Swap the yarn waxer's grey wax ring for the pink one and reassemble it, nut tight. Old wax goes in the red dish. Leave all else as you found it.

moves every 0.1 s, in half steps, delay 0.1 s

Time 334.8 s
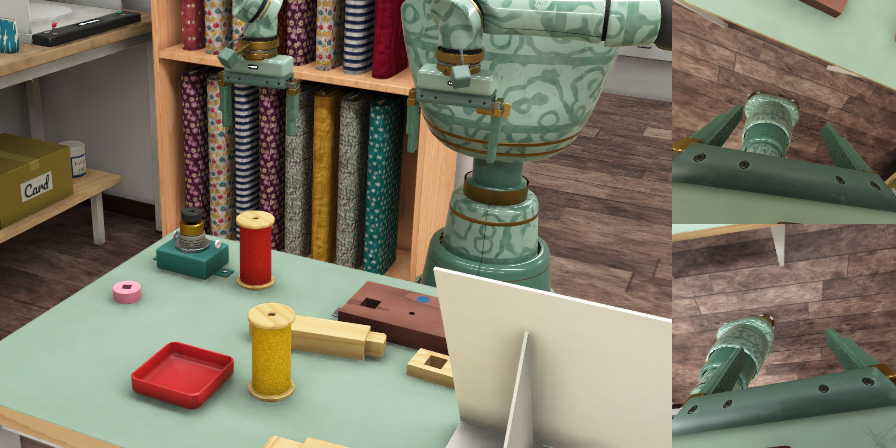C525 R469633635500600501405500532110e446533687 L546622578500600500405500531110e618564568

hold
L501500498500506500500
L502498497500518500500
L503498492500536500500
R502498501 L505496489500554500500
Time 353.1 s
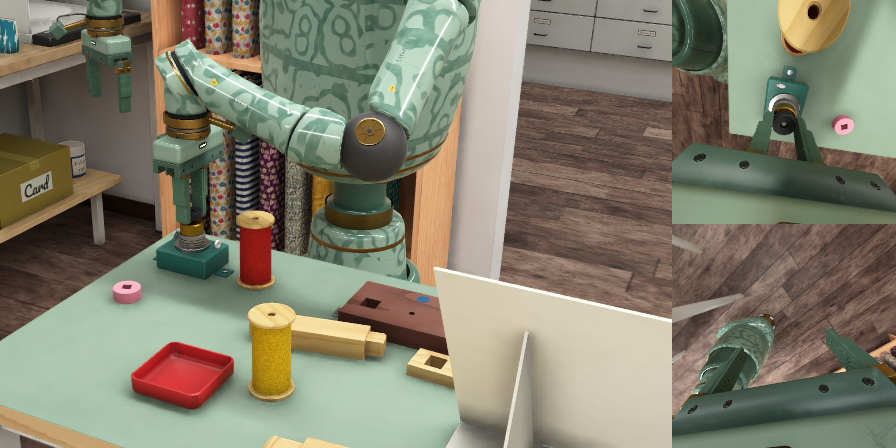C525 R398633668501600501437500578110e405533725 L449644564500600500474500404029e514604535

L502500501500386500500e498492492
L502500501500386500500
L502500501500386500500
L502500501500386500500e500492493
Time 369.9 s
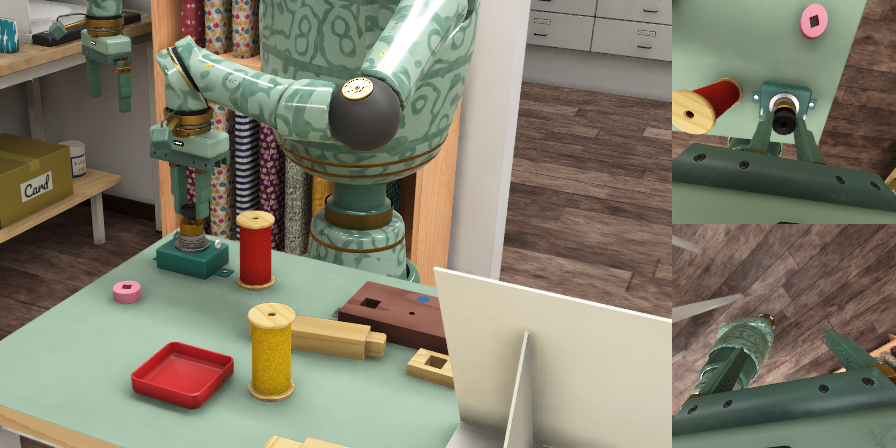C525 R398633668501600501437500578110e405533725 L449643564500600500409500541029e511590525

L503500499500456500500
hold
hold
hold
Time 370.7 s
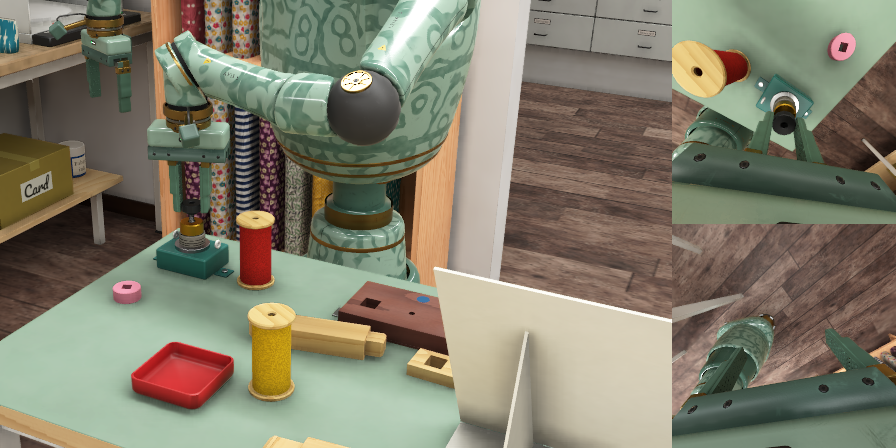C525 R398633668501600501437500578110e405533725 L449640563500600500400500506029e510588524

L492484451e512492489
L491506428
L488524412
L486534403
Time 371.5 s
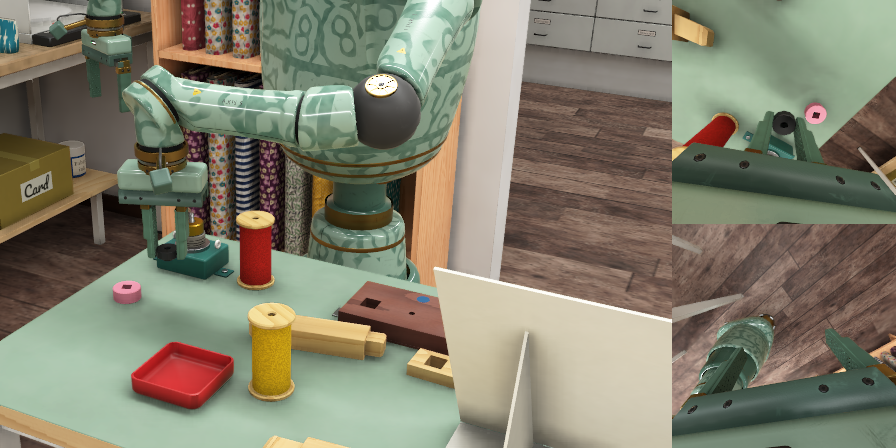C525 R398633668501600500437500578110e405533725 L444649529501600501400501506029e516589522

L490556437
L493554464
L497544483
L498528496
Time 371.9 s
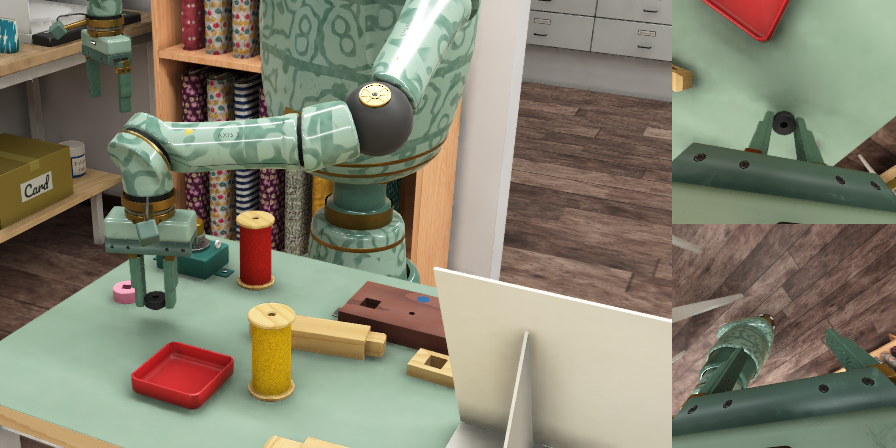C525 R398633668501600501437500578110e405533725 L443659520501600501400501506029e515591524

L500514500
hold
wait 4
L500502500
L500506500
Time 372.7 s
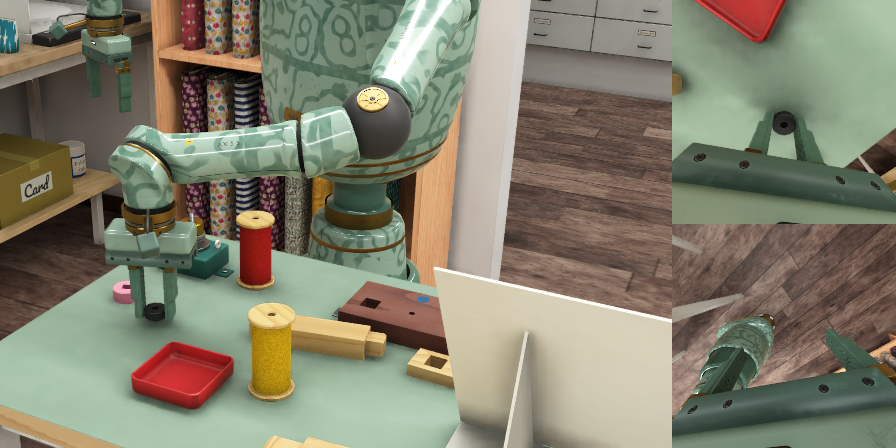C525 R398633668501600501437500578110e405533725 L443662520500600500400500506029e514593526

L501510503
L501510503
L500508500
L500500500
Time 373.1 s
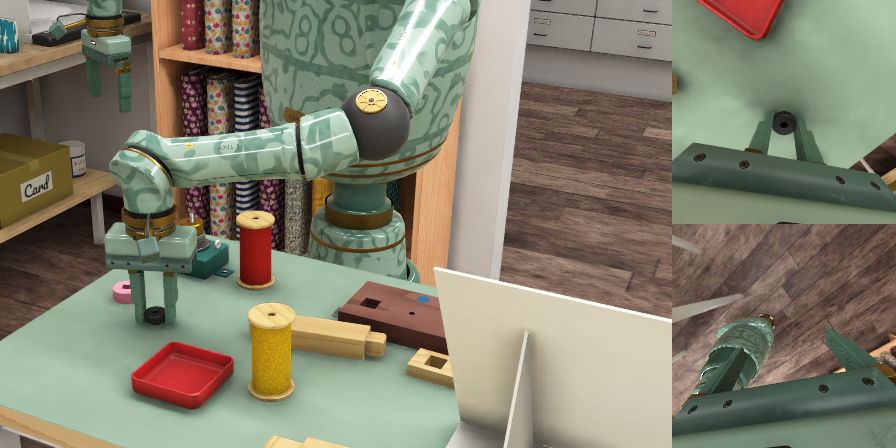C525 R398632668501600500437500578110e405533725 L443663520500600500400500506029e514594526

hold
hold
hold
hold
hold
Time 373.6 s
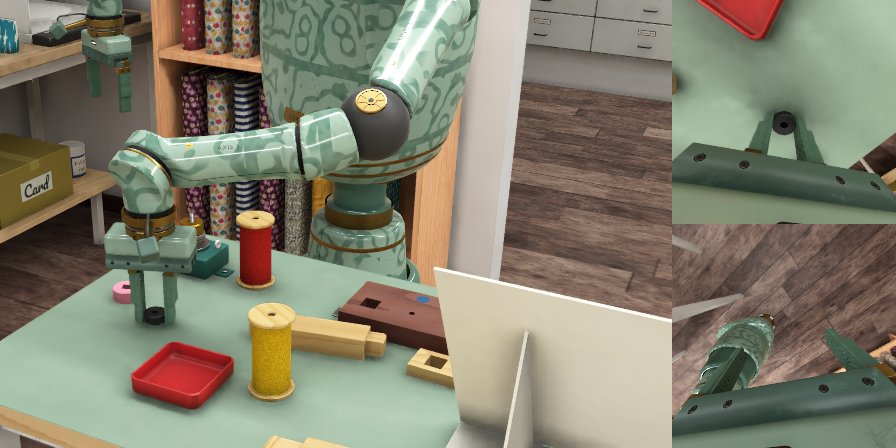C525 R398633668501600500437500578110e405533725 L443663520500600500400500506029e514594526

L500500500500500500514
hold
hold
L502490501
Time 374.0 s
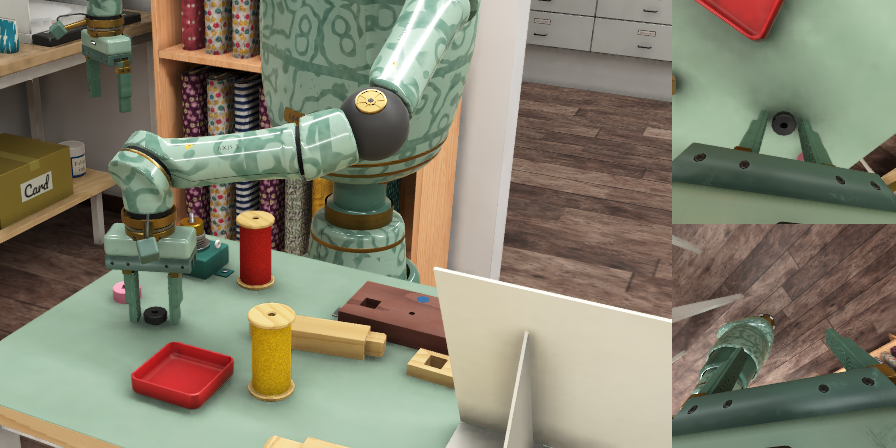C525 R398633668501600501437500578110e405533725 L443663520500600500400500506043e514594526

L502480501
L502468501
L502460504500504500503
L504456512500512500500
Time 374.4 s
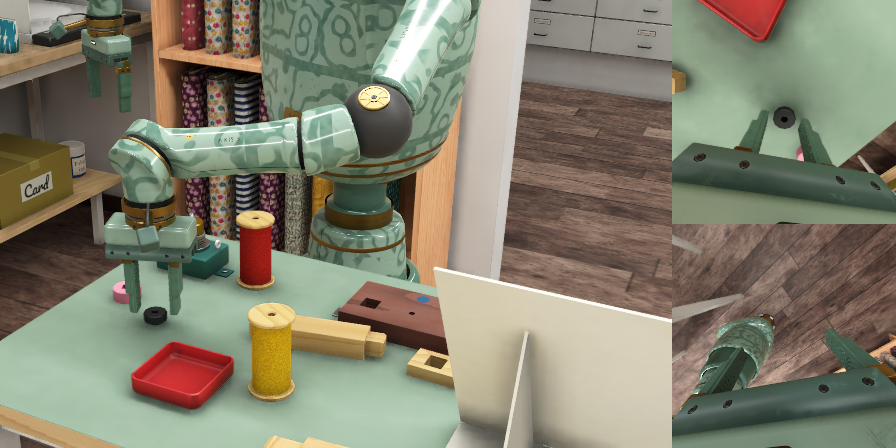C525 R398633668501600501437500578110e405533725 L443659520500600500400500507043e514592525

L505458525500522500500
L507462536500530500500
L507466546500534500500
L507470553500536500500
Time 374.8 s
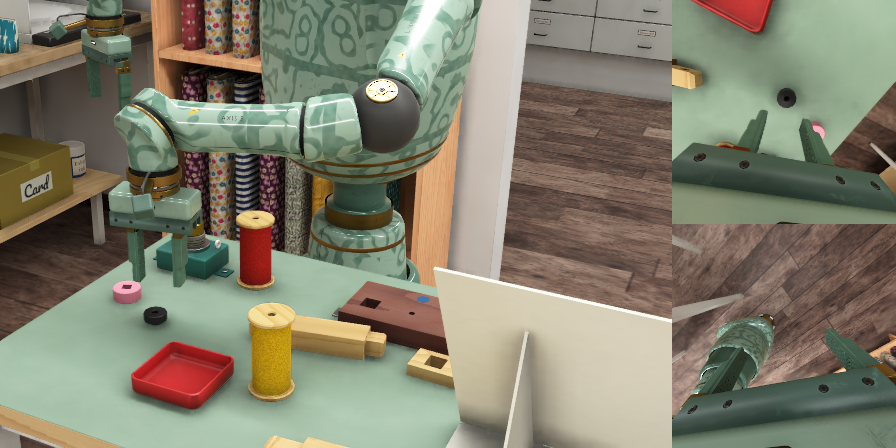C525 R398633668501600501437500578110e405533725 L444650526500600500403500524046e516590522

L509474557501536498500
L509476557501536498500
L509476557500536500500
L509476557500536500500
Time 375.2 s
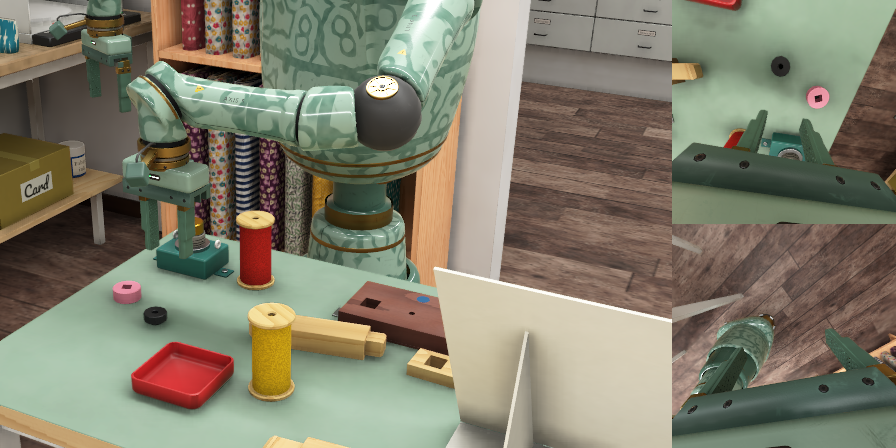C525 R398633668501600501437500578110e405533725 L445645537500600500412500548046e517589521

L510476556501536498500
L509478557501536498500
L509478557501536498500
L508480556500536500500
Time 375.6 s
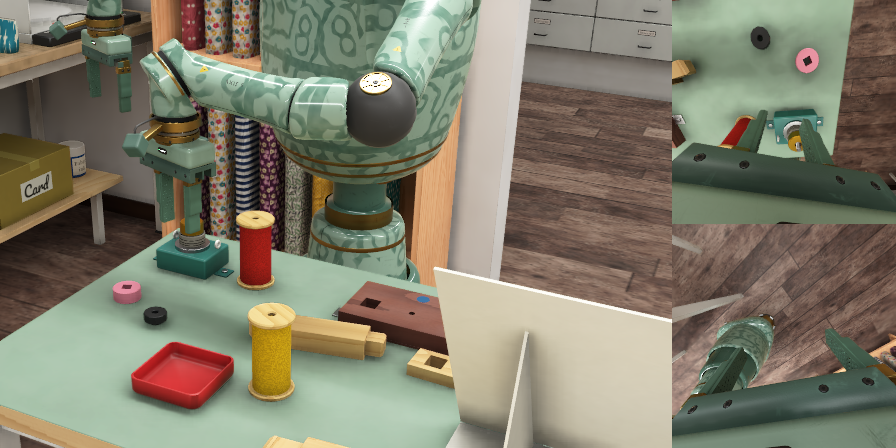C525 R398633668501600501437500578110e405533725 L447640549500600500428500569046e515588522

L507484553500536500500
L508492549501534498500
L506498541501534498500
L504508529500530500500e495518514
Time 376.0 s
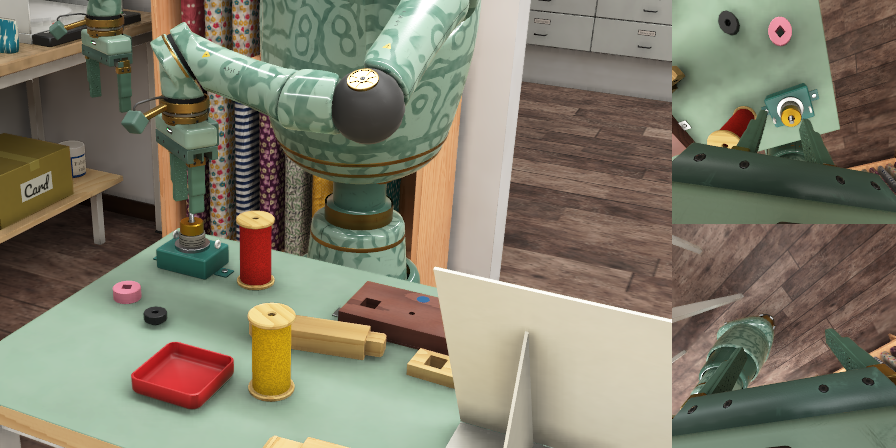C525 R398633668501600501437500578110e405533725 L449637560500600500448500585046e512587523

L504516519502522501500
L502522511502512501500
L501524503
L500520500
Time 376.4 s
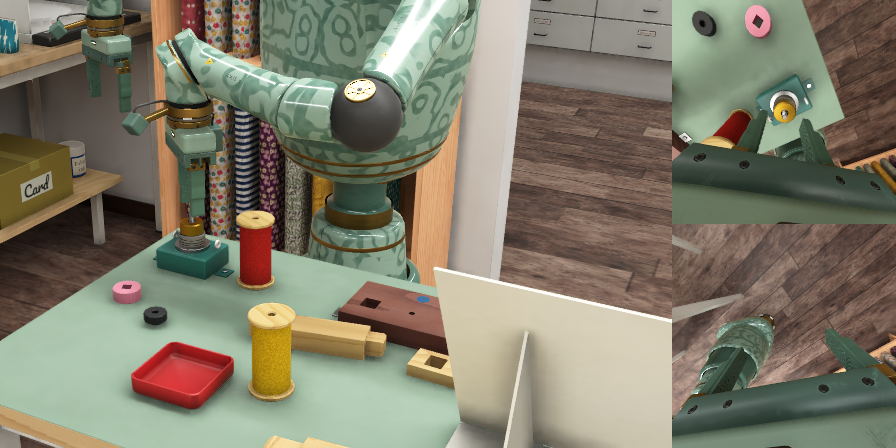C525 R398633668501600501437500578110e405533725 L449641564500600500460500592046e511591525

hold
hold
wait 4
L500506500
L500514500
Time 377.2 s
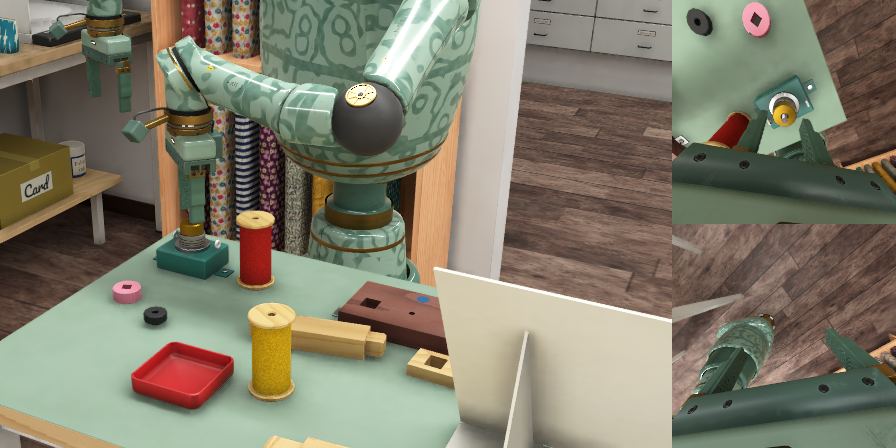C525 R398633668501600501437500578110e405533725 L449643563500600500460500592046e512593526

L498522499
L498526499
L500524500
L502518501
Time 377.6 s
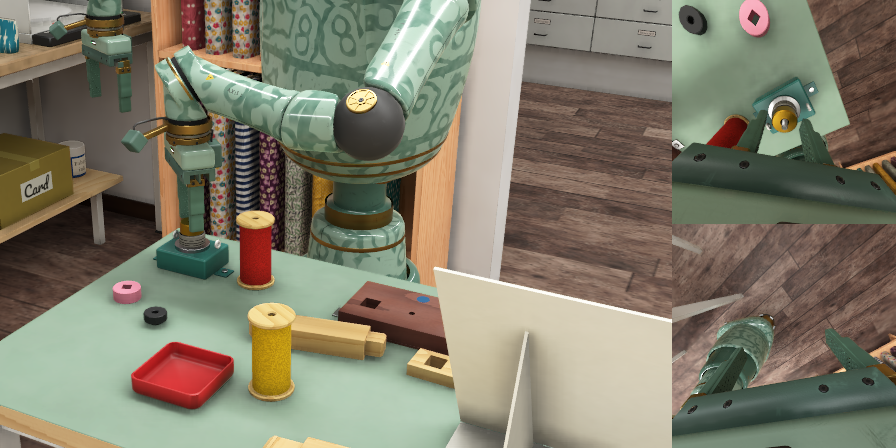C525 R398633668501600501437500578110e405533725 L449647563500600500460500592046e512595528

L500508500
hold
hold
L502500501500500500485
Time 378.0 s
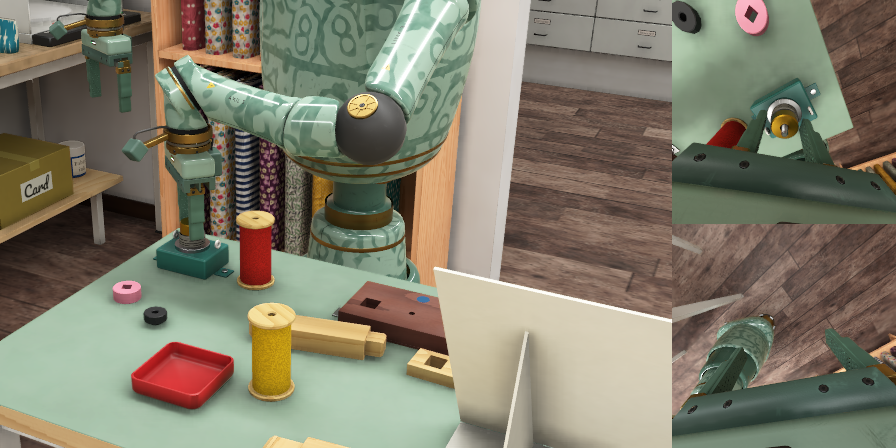C525 R398633668501600501437500578110e405533725 L449650563500600500460500592046e513596528

hold
hold
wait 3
L500488500
L500472500
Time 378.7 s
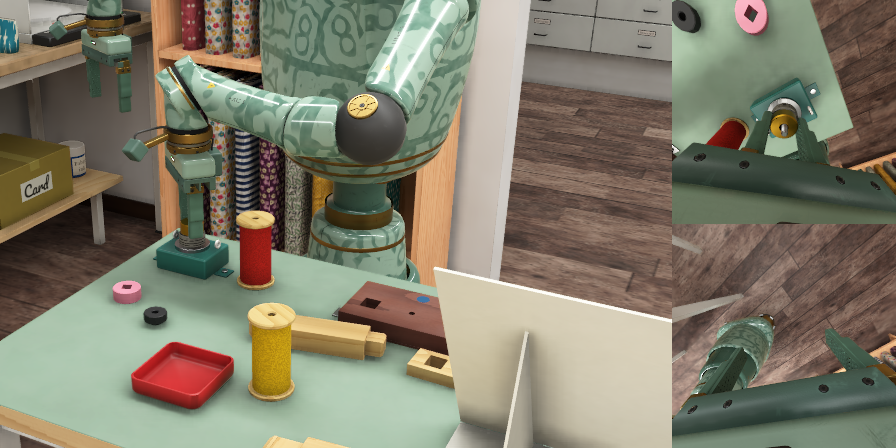C525 R398633668501600501437500578110e405533725 L449650563500600500460500592034e513596528

L501448498
L501430498
L501432488e490462479
L501450477
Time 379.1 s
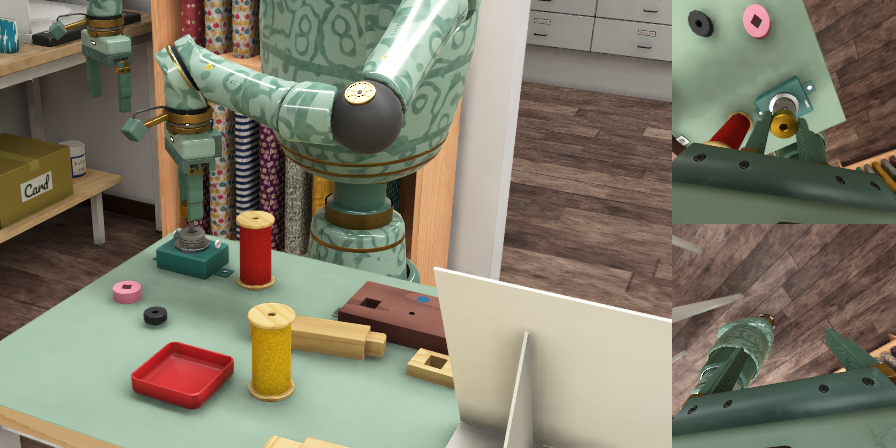C525 R398633668501600501437500578110e405533725 L449638563499600500460500592034e511588524

L504484459
L504514442
L505544429
L504562423
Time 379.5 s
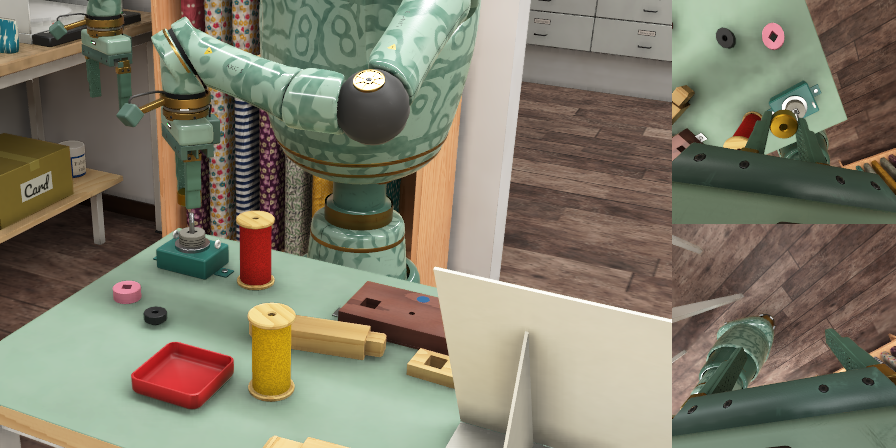C525 R398633668501600500437500578110e405533725 L449636555500600500460500592034e514587522

L504572423
L505576429
L505578447
L503574468
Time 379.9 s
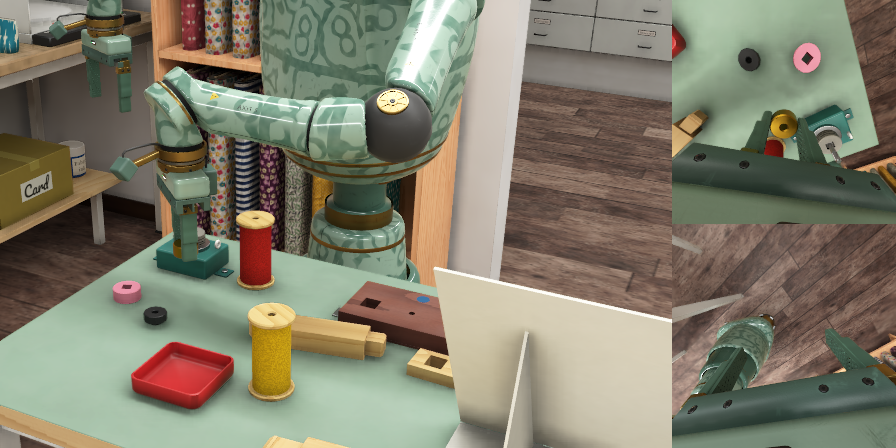C525 R398633668501600501437500578110e405533725 L450650539500600501460500592034e521594523

L499554487
L499534497
L500520500
L502514501
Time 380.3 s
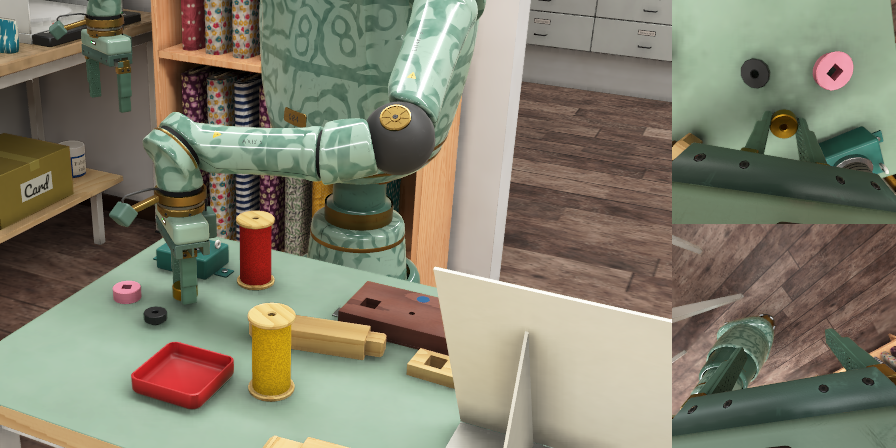C525 R398633668501600500437500578110e405533725 L451663535500600500460500592034e522599526

hold
L501502503
hold
hold
L500498500
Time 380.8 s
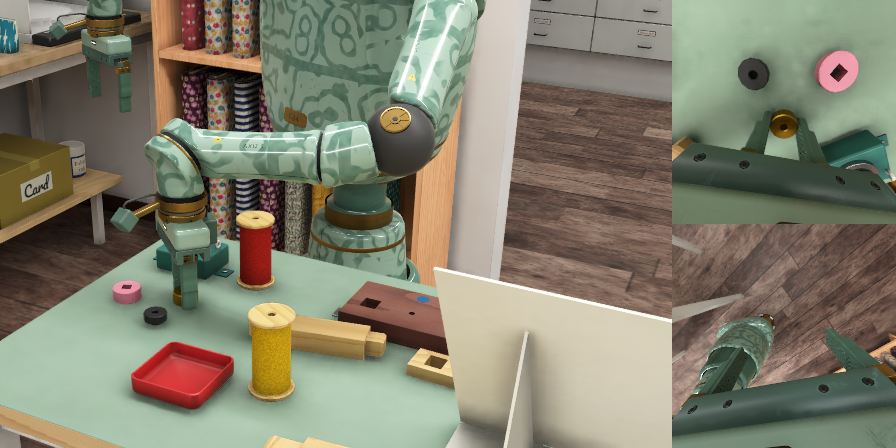C525 R398633668501600501437500578110e405533725 L450664535500600500460500592034e522599527

hold
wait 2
L502500501500500500512
hold
hold
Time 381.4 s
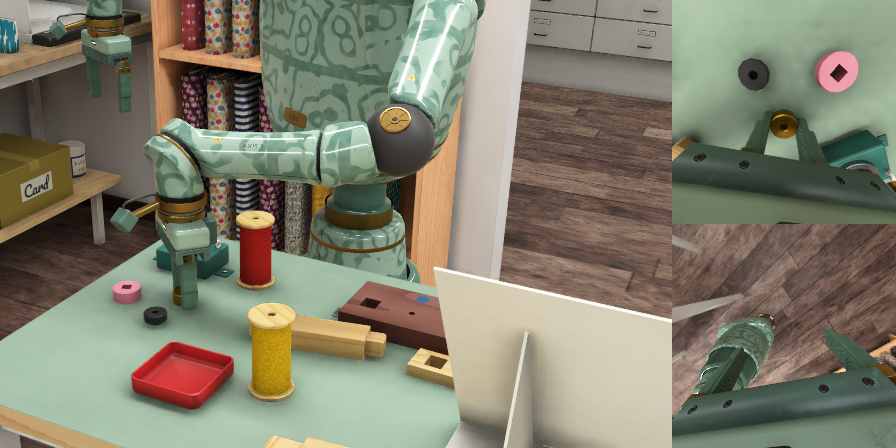C525 R398633668501600501437500578110e405533725 L450664535500600500460500592040e522599527

hold
hold
L500492500
L502480501
L501456503
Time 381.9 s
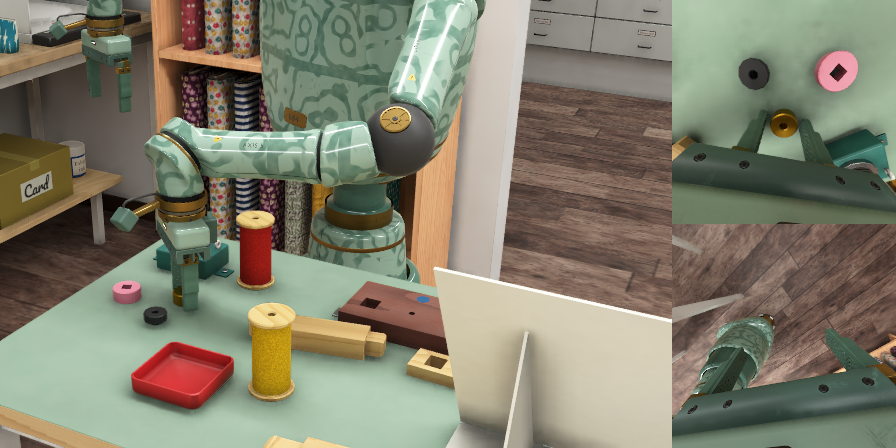C525 R398633668501600501437500578110e405533725 L450663535500600500460500592046e522599526

L501432506
L499416516
L499414533
L499426555
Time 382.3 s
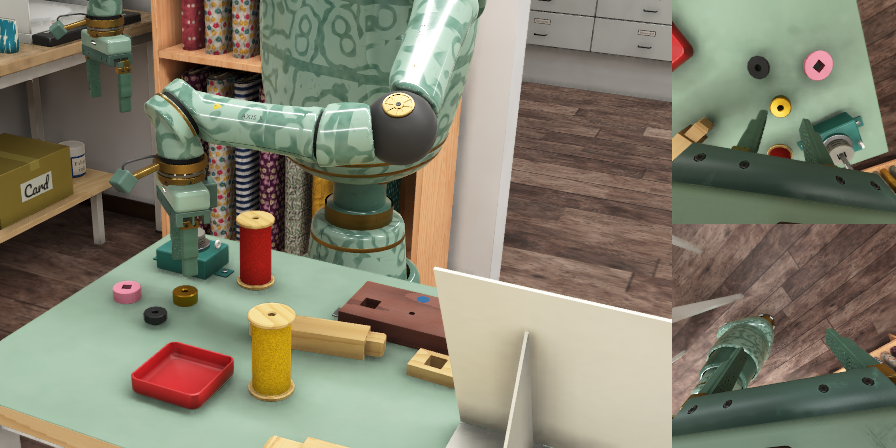C525 R398633668501600501437500578110e405533725 L450649538499600500460500592046e522594523

L497444575
L495464589
L494482593
L496502577
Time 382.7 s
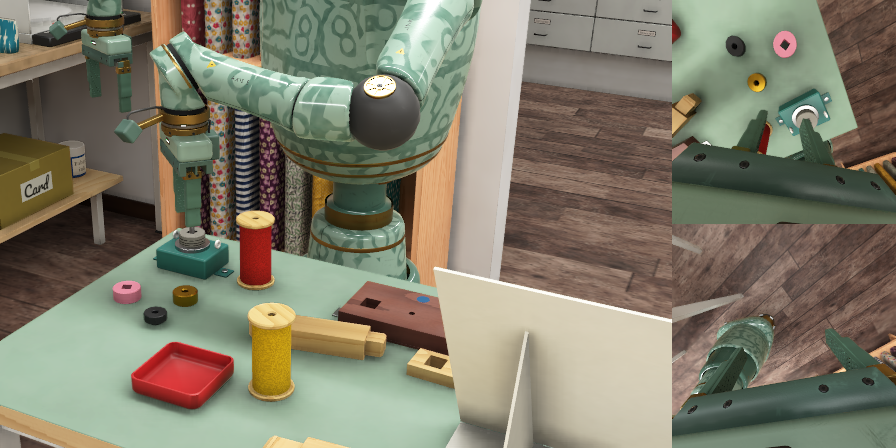C525 R398633668501600501437500578110e405533725 L449638556500600500460500592046e514588522

L497520554
L500528529e494526520
L501530513
L501520503
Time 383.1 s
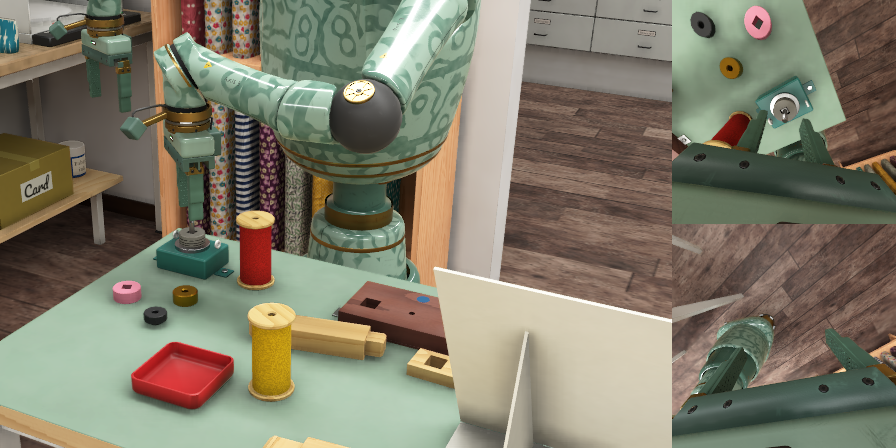C525 R398633668501600501437500578110e405533725 L449642563500600500460500592046e511591526

hold
hold
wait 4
L501510498
L501522498
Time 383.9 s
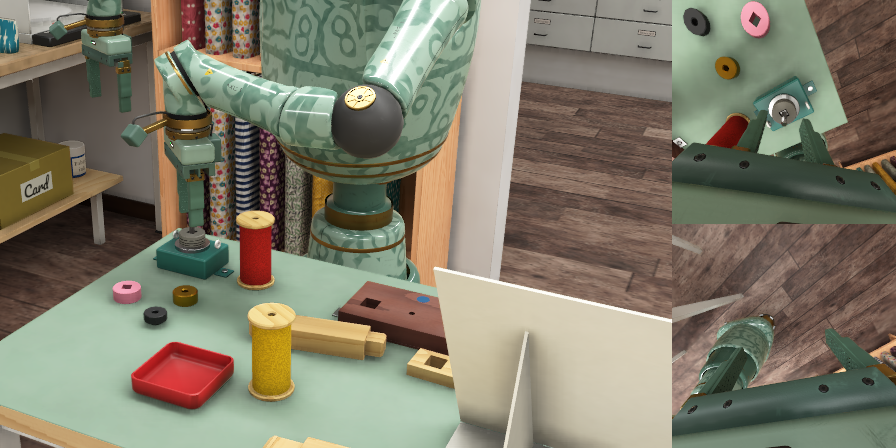C525 R398633668501600501437500578110e405533725 L449644563500600500460500592046e512594527

L502534501
L499540502
L500534500
L502524501
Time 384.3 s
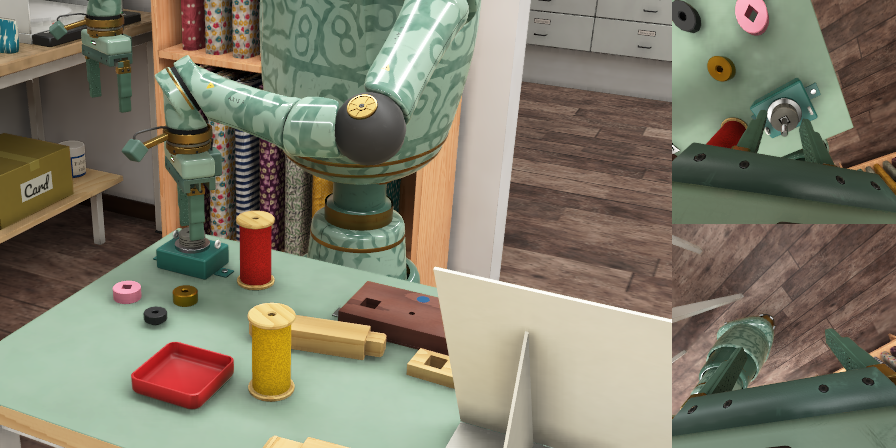C525 R398633668501600501437500578110e405533725 L449651563500600500460500592046e513597529

L502512501
hold
hold
L500498500500500500490
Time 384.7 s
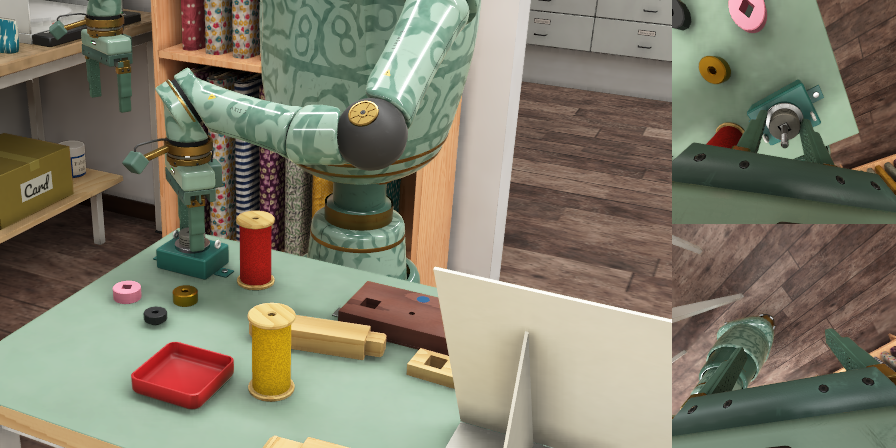C525 R398633668501600501437500578110e405533725 L449654563500600500460500592046e514598530

hold
hold
hold
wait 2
L500488500
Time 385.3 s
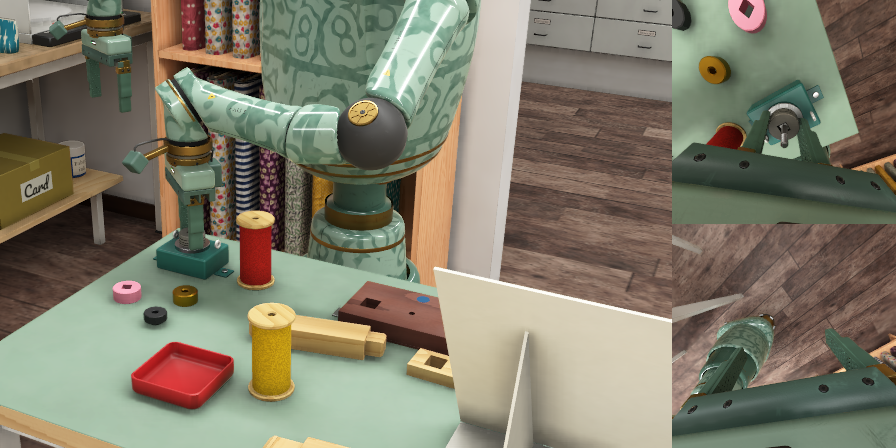C525 R398633668501600501437500578110e405533725 L449654563500600500460500592038e513598530

L500472500
L500446500
L501426498
L502418494e488454475
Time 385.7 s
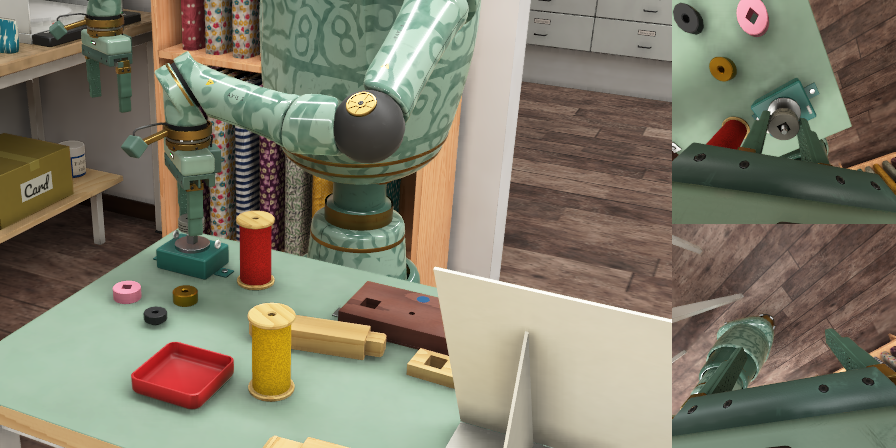C525 R398633668501600501437500578110e405533725 L449646563500600500460500592038e512595528

L504420483e493454475
L506440463
L506464441
L509492419
